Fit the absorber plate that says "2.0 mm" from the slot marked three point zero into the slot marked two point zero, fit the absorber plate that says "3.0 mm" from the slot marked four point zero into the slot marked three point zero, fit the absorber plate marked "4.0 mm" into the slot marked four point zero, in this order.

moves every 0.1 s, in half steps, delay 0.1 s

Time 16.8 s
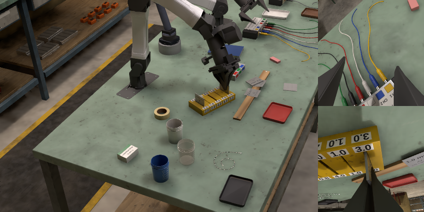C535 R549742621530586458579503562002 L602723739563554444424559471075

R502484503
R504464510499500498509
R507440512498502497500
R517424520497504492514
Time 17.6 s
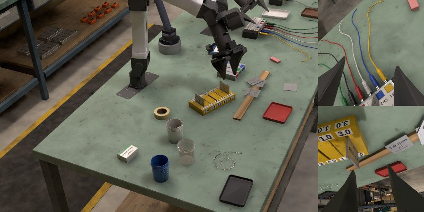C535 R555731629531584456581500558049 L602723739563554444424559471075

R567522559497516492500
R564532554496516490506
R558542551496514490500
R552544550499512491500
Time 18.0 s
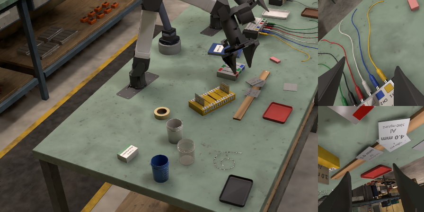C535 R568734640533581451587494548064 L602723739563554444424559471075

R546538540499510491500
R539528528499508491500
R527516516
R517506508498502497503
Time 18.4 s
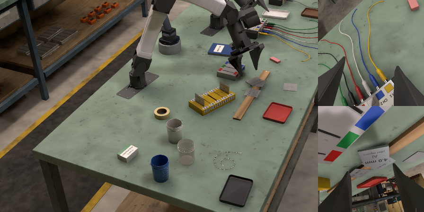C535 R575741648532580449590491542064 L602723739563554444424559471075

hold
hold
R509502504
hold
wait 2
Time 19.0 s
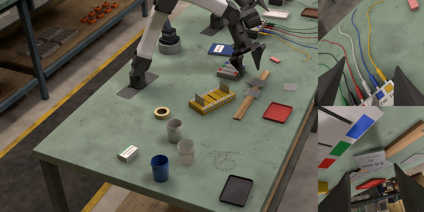C535 R576742648532579448590490542067 L602723739563554444424559471075

R511506491501500497496
R515512479502498499493
R516522473
R510532468502498503500
R508536471
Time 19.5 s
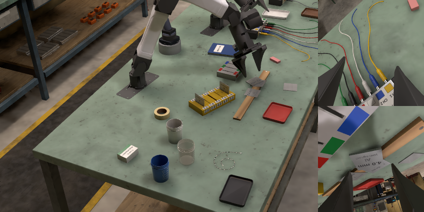C535 R578743646534579449590489543060 L602723739563554444425559471075

R503538482
R500536493
R499530498
hold
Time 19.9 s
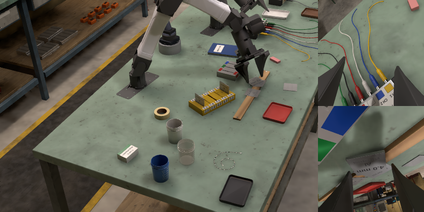C535 R579747642534579449590489543060 L602723739563554444424559471075

R496518498
R496516498500500504460
R496516498500500504460
R496516498502500503460
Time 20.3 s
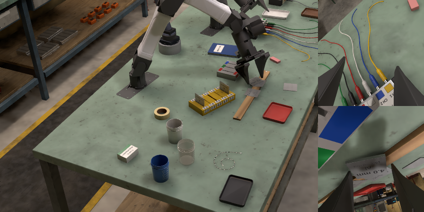C535 R580748642534579449590489543050 L602723739563554444424559471075

R496514498502500503490
R496516498502500503490
R496516498500500504490
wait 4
R502490499501498502500
R502466496501496502500
R492446476502494503500
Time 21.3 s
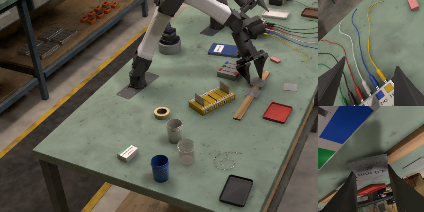C535 R580747642534579449590489543049 L602723739563554444424559471075

R482432452503492505500
R472438425504490502500
R467454410504488500500
R460470405504488502500
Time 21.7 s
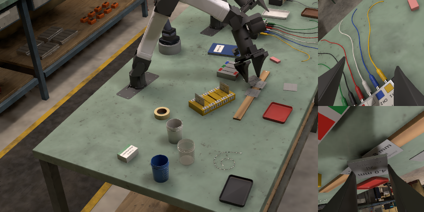C535 R576741634531582452588494547049 L602723739563554444425559471075

R452482407503488505500
R446488413504488507500
R440490419503488505500
R438492430502488503500
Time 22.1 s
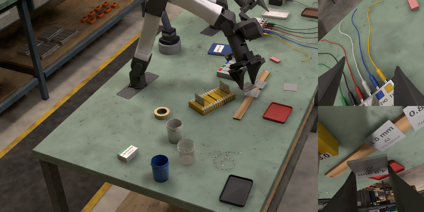C535 R567738616531585457584497554049 L602723738563554444424559471075

R432498443500488504500
R432504460500490504500
R435508472501490502500
R448508481500492500500
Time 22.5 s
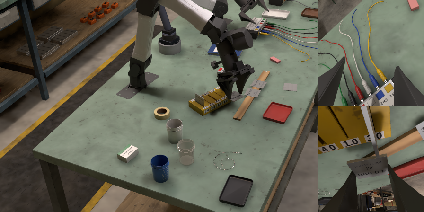C535 R553739605528587460580501559049 L602723739563554444424559471075

R460504485499494498500
R480500491
hold
hold
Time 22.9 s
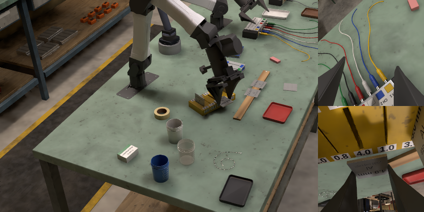C535 R545742602528588462578502562049 L602723738563554444424559471075

R502492496
R501492497500498496509
R501498497
R498506501498500497509
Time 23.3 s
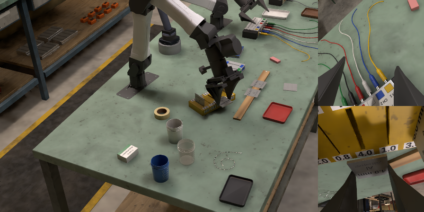C535 R545742602528588463578502563049 L602723739563554444424559471075

R494510506494500499509
R491514508492498498500
R489516512491498496509
R483522515492496498500
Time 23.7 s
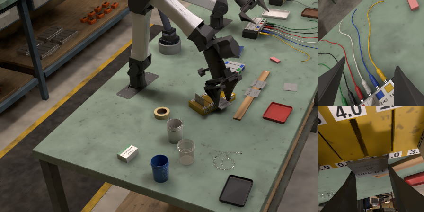C535 R544744603530587460578502563050 L602723739563554444424559471075

R479530520491496501509
R474534523492496503500
R469534526492496503500
R467534527494496501500
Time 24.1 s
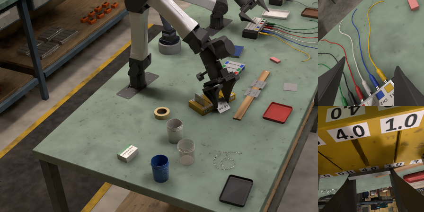C535 R544746603535581452578504563050 L602723739563554444424559471075

R464536529496496505500
R462540530501496509500
hold
R461540531509494518500
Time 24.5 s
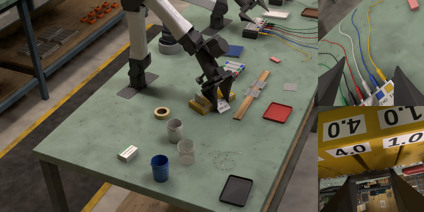C535 R544746603541573445578503562050 L602723739563554444424559471075

hold
hold
R482498516507492512490
R499460503501486506500
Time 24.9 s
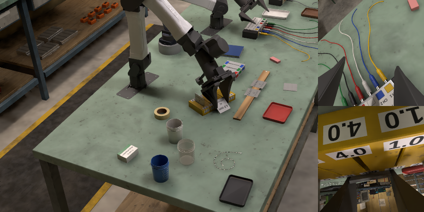C535 R544746603541573445578503562050 L602723739563554444424559471075

R504432500499472510500
R509416499497458514500
R507420500496446517500
R500438504495438519500
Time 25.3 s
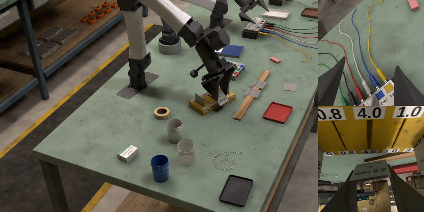C535 R543737604543578454562511578049 L602723739563554444424559471075

R494462509496434524500
R491474512496432528500
R493478516496432528500
R494482518496432528500
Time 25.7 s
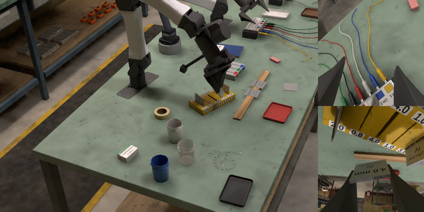C535 R542731607545585473519520596049 L602723739563554444424559471075

R492490517496432528500
R492494517497432530500
R493498519497432530500
R494500518498434527500
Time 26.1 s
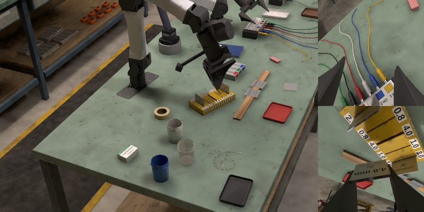C535 R539730610536593489472522593049 L602723739563554444424559471075

R490512514499444524500
R491524508498458520500
R499526506498476513500
R504522502499488506500
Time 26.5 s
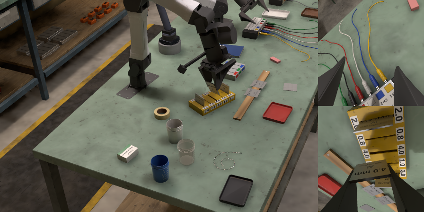C535 R537732611524597497440517578049 L602723739563554444424559471075

hold
hold
hold
R499514503498500504500
R499516503496502505500
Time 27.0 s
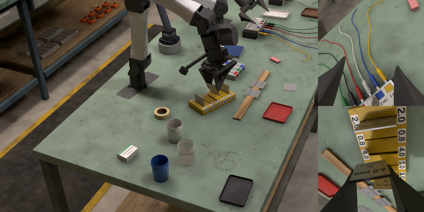C535 R538733612524597497438517577049 L602723739563554444424559471075

R498520504494502506500
R498524504493500507500
R498526504493500507500
R498524504494502506500
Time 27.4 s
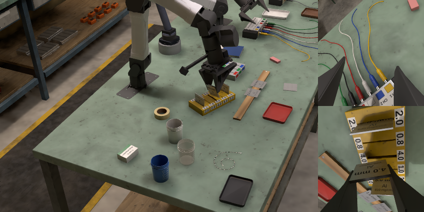C535 R537736612520598494438518576049 L602723739563554444424559471075

R492520505495502508500
R486516508496502512500
R484514512494502513500
R481516514495502515500
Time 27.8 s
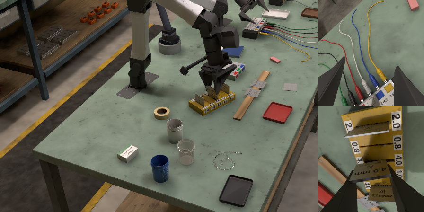C535 R536738613517598490438518576049 L602723739563554444424559471075

R477514516497502514500
R472512520498502513500
R470512521
R470512521503502512500
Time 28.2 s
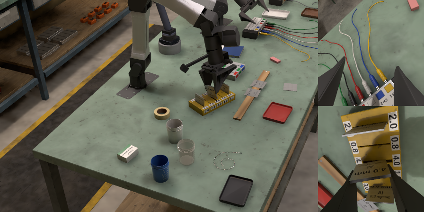C535 R536737614514598485438520576049 L602723739563554444424559471075

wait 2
R476512515
hold
R480512513
R489510505508500505500
R502508499511500503500
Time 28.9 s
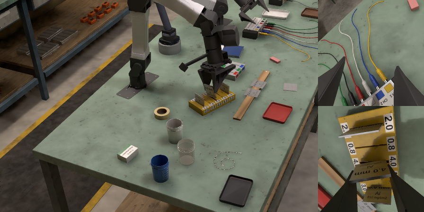C535 R535737615513598485438520576049 L602723739563554444424559471075

R511508503510498501500
R519508507508500497500
R516510511
R511510510
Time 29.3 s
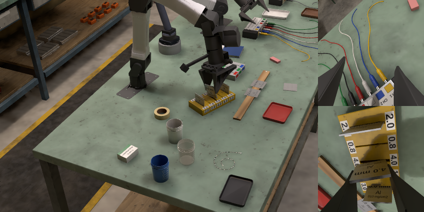C535 R536738615513598488438517576049 L602723738563554444424559471075

R500508512502500503500
R490510514500500507500
R487508513501500509500
R487508510
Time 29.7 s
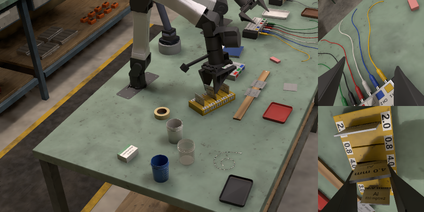C535 R535739616511599487438517577049 L602723739563554444424559471075

R487508510501500506500
hold
hold
R493506507499502510500
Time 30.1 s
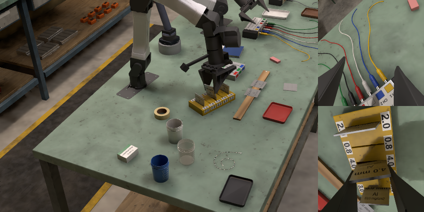C535 R535738616511599487438517576049 L602723739563554444424559471075

R497506507497502514500
R498508508499504522500
R498512508504504526500
R497516507510504524500
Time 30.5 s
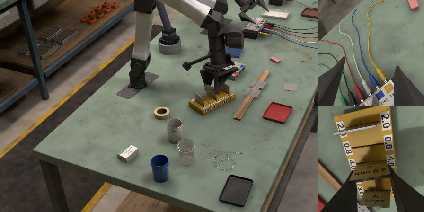C535 R536739616502599485438514577049 L602723739563554444424559471075

R498518504514502519500
R501518502515502517500
R503518501517502516500
R503516501515502512500
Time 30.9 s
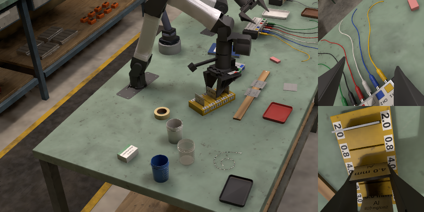C535 R536742615491599490438502578049 L602723739563554444424559471075

R502516499512500509500
hold
hold
hold
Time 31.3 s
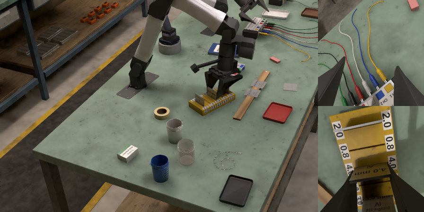C535 R536742615487599495438496578049 L602723739563554444424559471075

R502510499503500501513
R502502499502500499516
R502486499
R500468500501500497504
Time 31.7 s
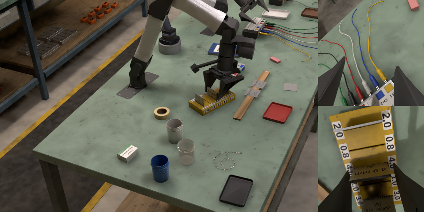C535 R536742615487599495438496578065 L602723739563554444424559471075

R495442496499500494500
R486424490493500488500
R475418483487500475500
R466422479483498468503
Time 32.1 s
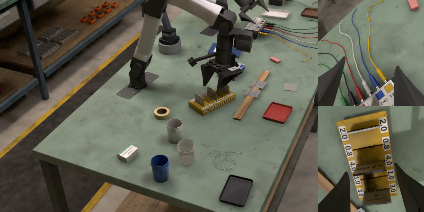C535 R534733614490599492438500578069 L602723739563554444424559471075

R458440481485500472500
R465460486488500481500
R479480492494500490500
hold
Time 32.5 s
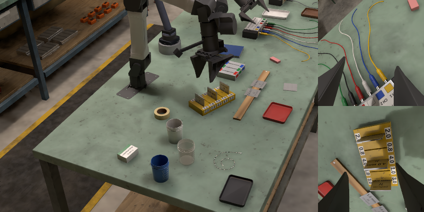C535 R528723611507598484439517577072 L602723738563554444424559471075

hold
R497496495
hold
hold
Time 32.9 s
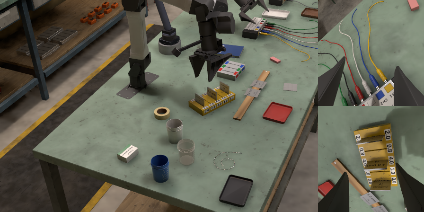C535 R528722611508598484439517577072 L602723739563554444424559471075

hold
hold
hold
hold
